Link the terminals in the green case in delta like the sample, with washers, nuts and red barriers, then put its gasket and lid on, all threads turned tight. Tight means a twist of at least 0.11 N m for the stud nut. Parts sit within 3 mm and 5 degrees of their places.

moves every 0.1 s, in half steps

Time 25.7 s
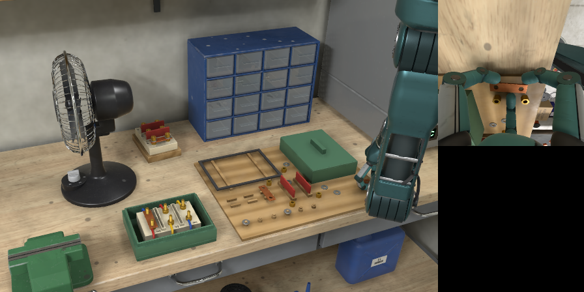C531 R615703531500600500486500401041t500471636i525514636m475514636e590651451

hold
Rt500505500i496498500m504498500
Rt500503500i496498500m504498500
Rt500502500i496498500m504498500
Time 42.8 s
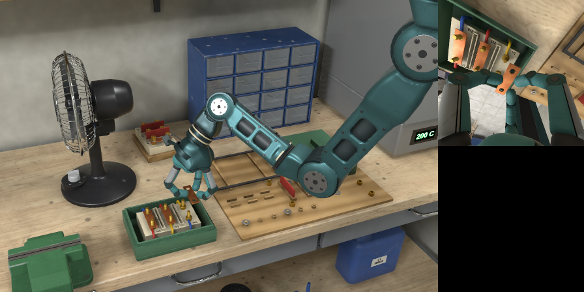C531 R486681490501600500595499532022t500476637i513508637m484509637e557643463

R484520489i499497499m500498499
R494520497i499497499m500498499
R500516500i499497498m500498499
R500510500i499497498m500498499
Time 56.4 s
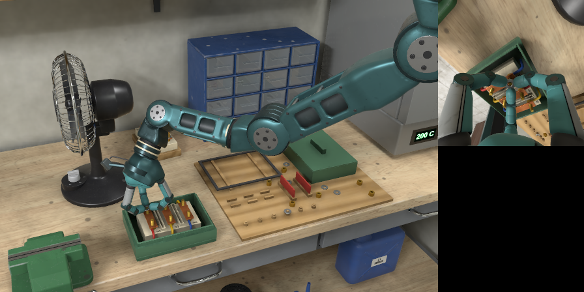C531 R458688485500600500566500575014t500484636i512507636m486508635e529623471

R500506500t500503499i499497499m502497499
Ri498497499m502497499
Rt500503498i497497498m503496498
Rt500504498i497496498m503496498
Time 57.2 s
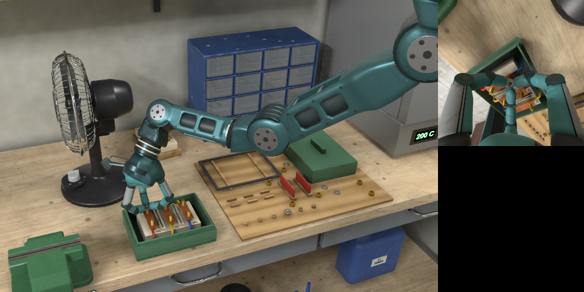C531 R458688485500600500566500575014t500484637i512507636m486508635e529623471

R500486500i499497498m501497499
Ri499497499m501497499
R500496500i499497499m501497499
Ri499497499m501497499
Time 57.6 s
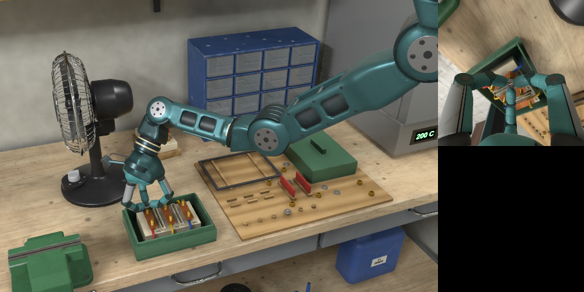C531 R458686485500600500566500575014t500484636i512507637m486508636e530623471

Ri498497498m501497499
Ri498497498m502497499
Ri498497498m502497499
Ri498497498m502497498
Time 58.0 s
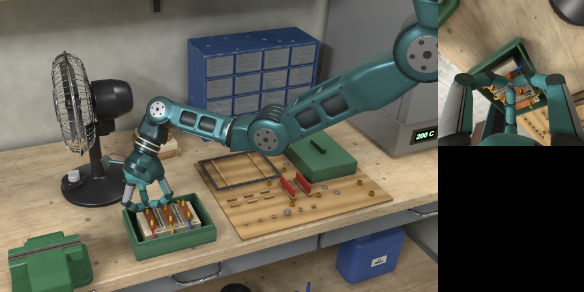C531 R458686485500600500566500575014t500484636i512507637m486508636e530623471

Ri498497498m502497498
Ri498497498m502497498
R500504500i498497498m501497498
R500506500i498497498m501497498
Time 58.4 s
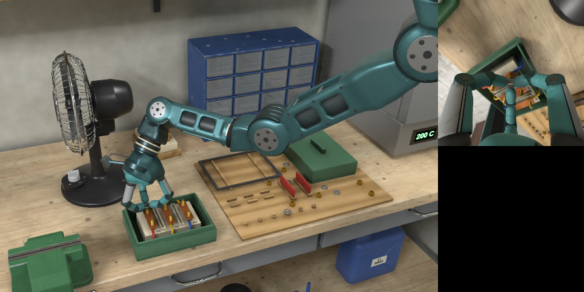C531 R458686485500600500566500575014t500484636i512507637m486508636e530623471

R500508500i498497498m501497498
R500510500i498497498m501497499
R500510500i498497498m501497499
R500508500i498497498m501497499
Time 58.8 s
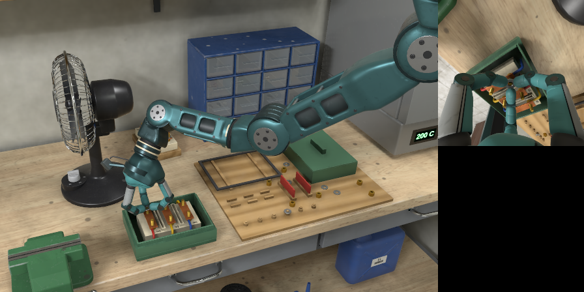C531 R458688485500600500566500575014t500484636i512507637m486508636e529623471

R500506500i498497498m501497499
Ri498497498m502497499
Ri498497498m502497499
Ri498497498m502497499
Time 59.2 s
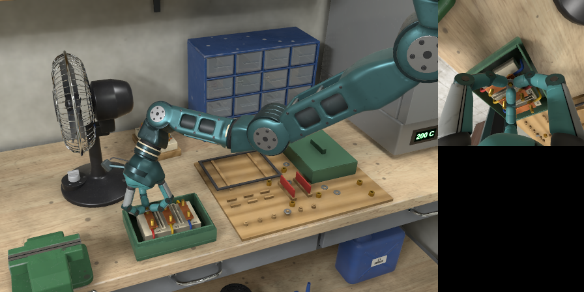C531 R458689485500600500566500575014t500484636i512507636m486508636e529623471

Ri498497498m502497498
R500502500i498497498m502497498
R500506500i498497498m502497498
R500510500i498497498m502497498
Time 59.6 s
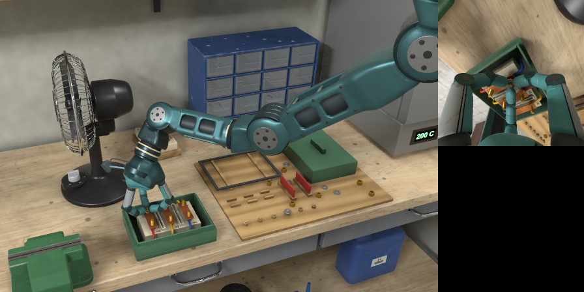C531 R458690485500600500566500575014t500484636i512507636m486508636e529622471

R500510500i498497498m502497498
Ri498497498m502497498
R500502500i498497498m502497498
Ri498497498m502497498
Ri498497498m502497498
Rt500502499i499498499m501498499
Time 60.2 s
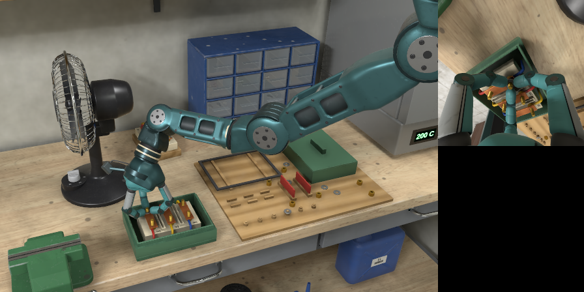C531 R458691485500600500566500575014t500484636i512507636m486508636e529622471

Rt500501500i500499500m500499500
Rt500499500i501500500m499500500
Rt500498500i501501500m499501500
Rt500497500i503502500m498501500
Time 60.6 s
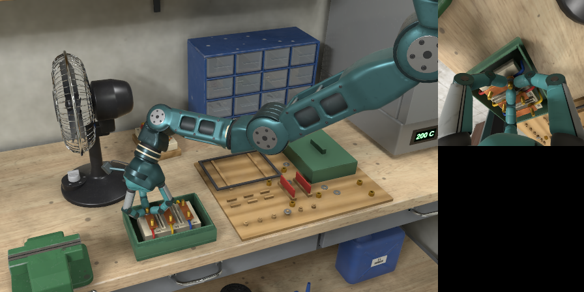C531 R458691485500600500566500575016t500483636i513507636m485509636e529622471

Rt500494500i507504500m494503500
Rm495503500
hold
hold
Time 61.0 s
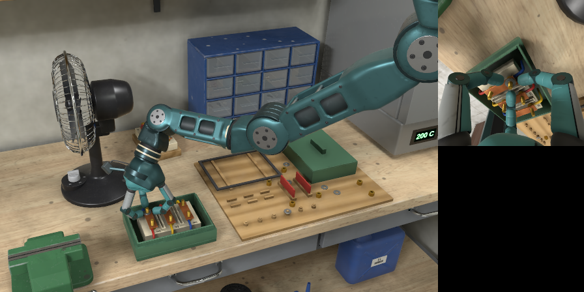C531 R458691485500600500566500575029t500477636i519511636m480512636e529622471

hold
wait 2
R500486500
R504470501500502500500t500498500i502501500m499501500
R522450504500510500500
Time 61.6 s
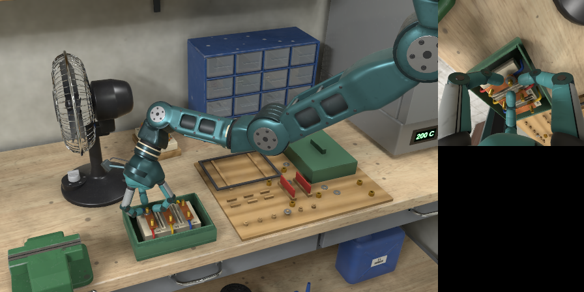C531 R458688485500600500566500575029t500477636i520511636m480512636e530623471

R545442508500520500500
R579454512500530500500
R607474517500536500500
R622492520500540498500
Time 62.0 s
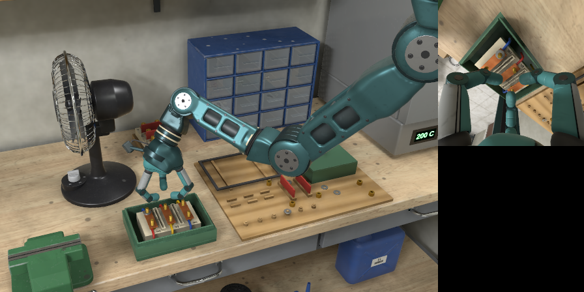C531 R472679487499600500579501562032t500476636i521512637m479512636e544636468

R626498520500540498500
R626502520498540498500
R626502520498540498500
R624502520500540498500
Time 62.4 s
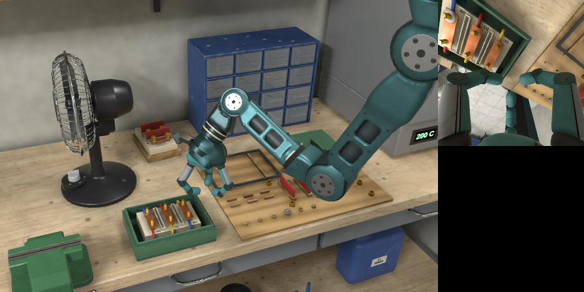C531 R498679491499600500593501537032t500476636i521512637m479512636e564646462

R624502520500540498500
R624502520500540498500
R624502520500540498500
R624504520500540498500
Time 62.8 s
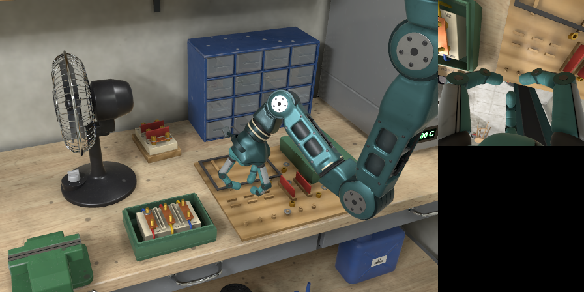C531 R523679495499600500599501510032t500476636i521512637m479512636e580651453

R622510522500540498500
R604530518500538498500
R581552514500534498500
R552564507500526498500
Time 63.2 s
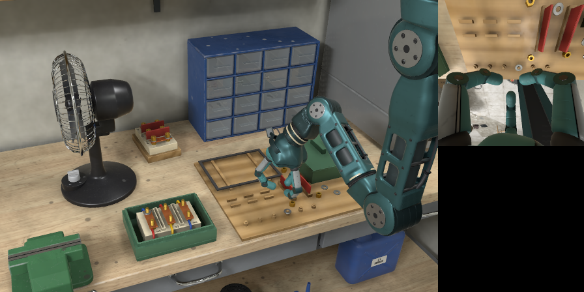C531 R544684499499600500599501483032t500476636i521512637m479512636e589651441

R526560505500520498500
R508546501500512498500
R502530500
R500514500
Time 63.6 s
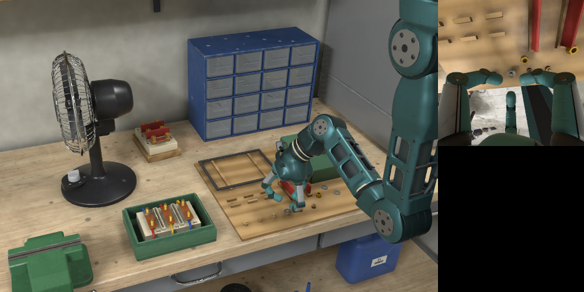C531 R548694499500600500597500474032t500476636i521512637m479512636e591651436

hold
hold
hold
hold
R498506502
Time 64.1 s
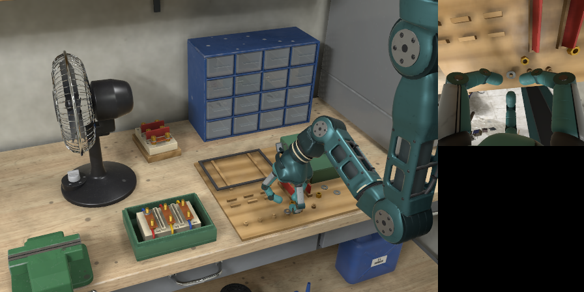C531 R548694499500600500597500474032t500476636i521512637m479512636e592651436

R500512502
R500514502
R500514500
R500516500
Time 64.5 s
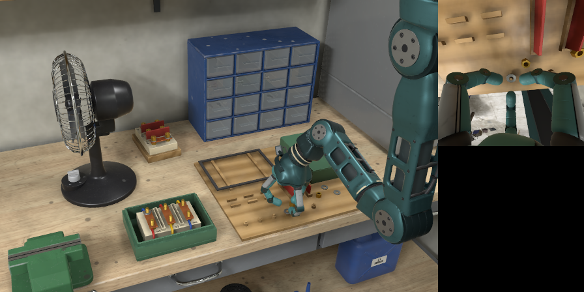C531 R548697499500600500597500474032t500476636i521512637m479512636e592651436

R500520500
R500520500
R500518500
hold
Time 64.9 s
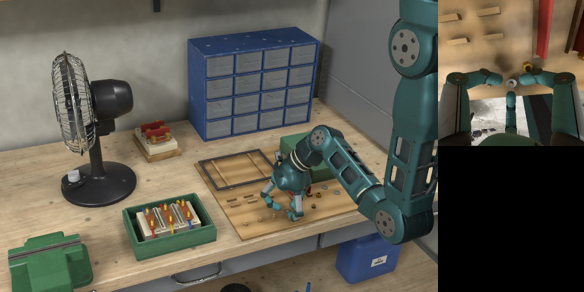C531 R548701499500600500597500474032t500476636i521512637m479512636e592651435

R500504500
hold
Rt500506500i496497500m504498500
hold
Ri496497500m504498500
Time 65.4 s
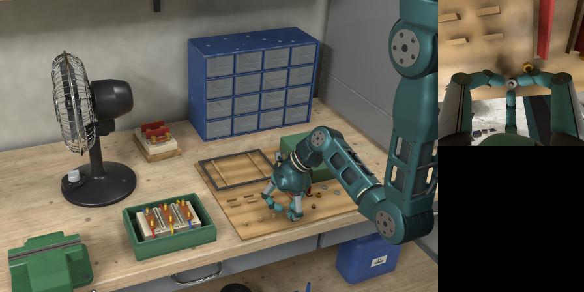C531 R548701499500600500597500474024t500481636i518510637m482510636e592651435

Rt500503500i495497500m504498500
Rt500503500m504498500
Rt500503500i495497500m504498500
Rt500504500i495497500m504498500
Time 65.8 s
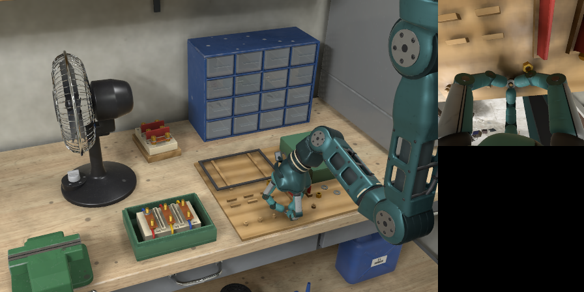C531 R548701499500600500597500474015t500484636i513508637m486508636e592651435

Rt500504500i495497500m504498500
Rt500500499i498499498m501499499
Rt500502497i496498496m504498496
R500500500i495497496m505497496
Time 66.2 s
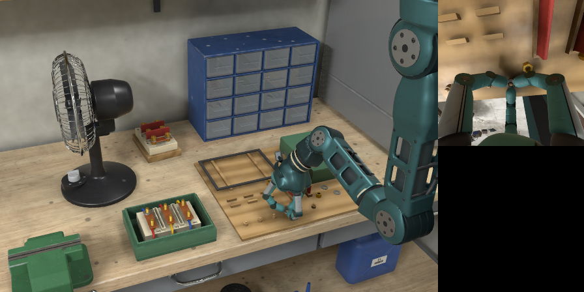C531 R548701499500600500597500474014t500484636i513507637m486508636e592651435

R500492500t500503498i494497496
R500486500
R500480500
R500480500
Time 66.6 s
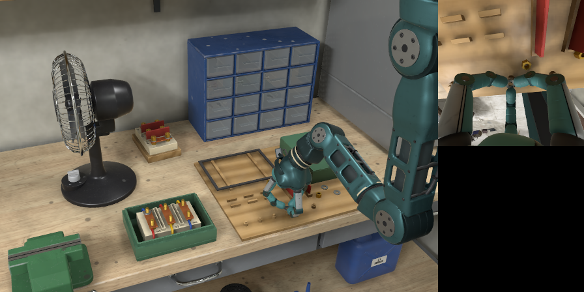C531 R548698499500600500597500474014t500484636i512507637m486508636e592651435

R500482500
R500488500
hold
hold
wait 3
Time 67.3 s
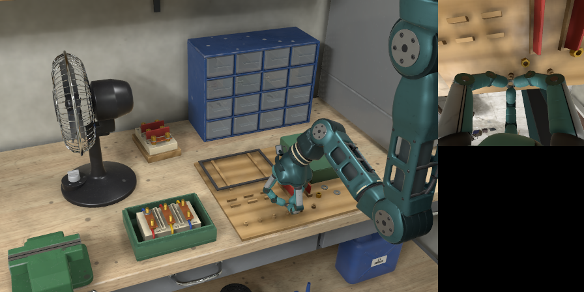C531 R548696499500600500597500474014t500484636i512507637m486508636e592651436

R498486500
R496468499500498500500
R484440497500494500500
R467422492500492500500
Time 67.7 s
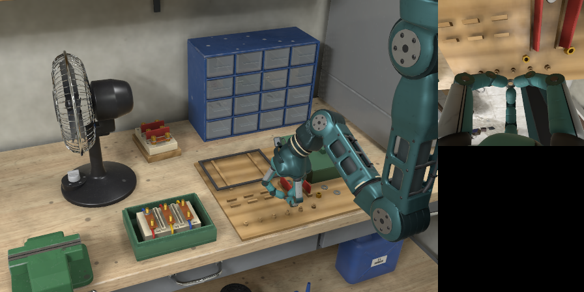C531 R546688499500600500597500477014t500484636i512507637m486508636e591651437

R434428480500492500500
R408450471498492500500
R388476466498490500500
R382492465500490500500m506496496
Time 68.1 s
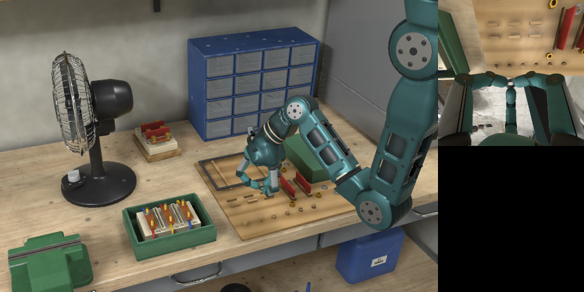C531 R526679493501600500599500483014t500484636i512507637m486508636e586651447

R380500465500490500500
R380500465500490502500
R380500465500490502500
R380500465500490502500
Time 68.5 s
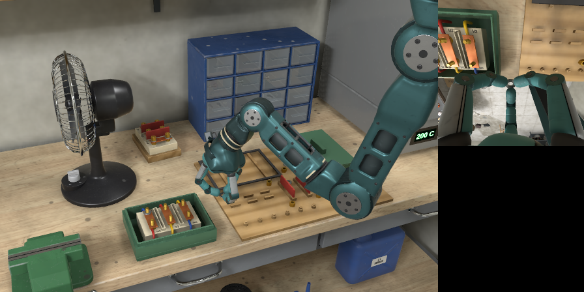C531 R502679486501600500600499490014t500484636i512507637m486508636e573650454

R378500464500490502500
R380500465500490502500
R386500466500490502500
R396502469500492502500
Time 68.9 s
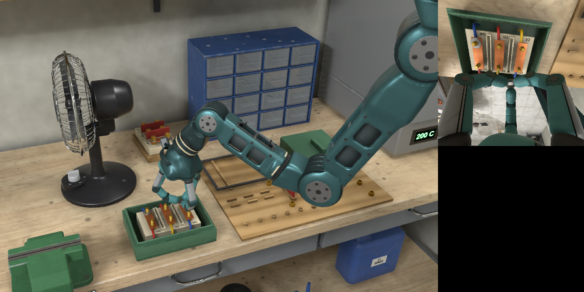C531 R478679478501600500600499497014t500484636i512507637m486508636e556644457

R411506474500494502500
R429510479500494502500
R449518487500494502500
R467524492
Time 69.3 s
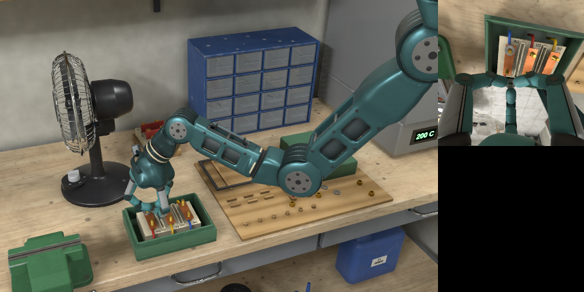C531 R464682475501600500600499501014t500484636i512507637m486508636e544638457

R482524497500498502500
R494520499
R500514500
R502510500
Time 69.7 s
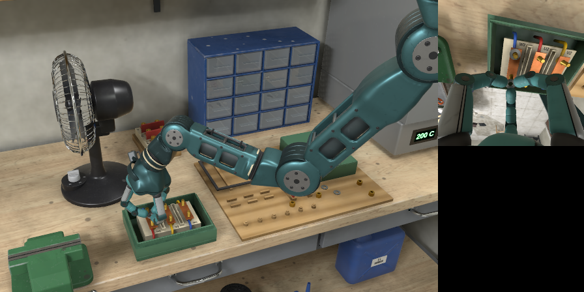C531 R462685474500600500600500502014t500484636i512507637m486508636e543638457

R500504500
hold
hold
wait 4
R502504500
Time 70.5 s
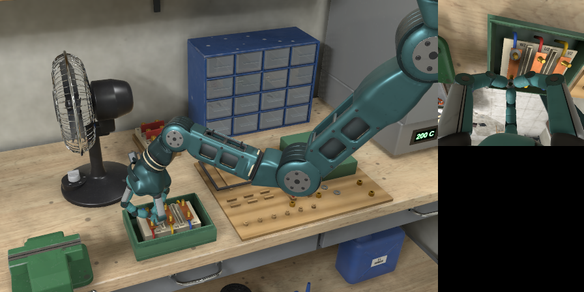C531 R462686474500600500600500502014t500484636i512507637m486508636e543638457

R502508500
R502510500
R500510502
R500510502
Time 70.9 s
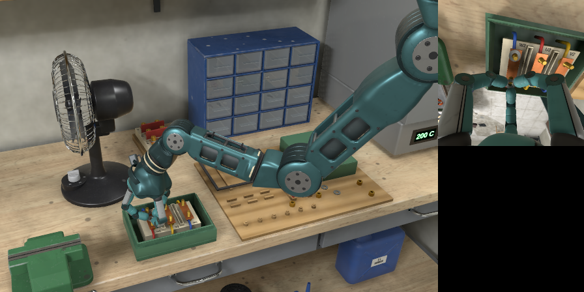C531 R463688474500600500600500502014t500484636i512507637m486508636e544638457

R500510500
hold
hold
hold
R500504500
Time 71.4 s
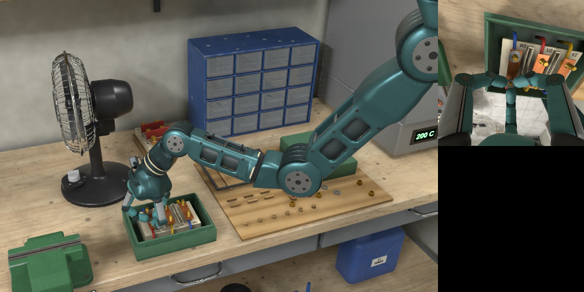C531 R463689474500600500600500502014t500484636i512507637m486508636e544638457

R500508500
R500510500
R500510500
hold
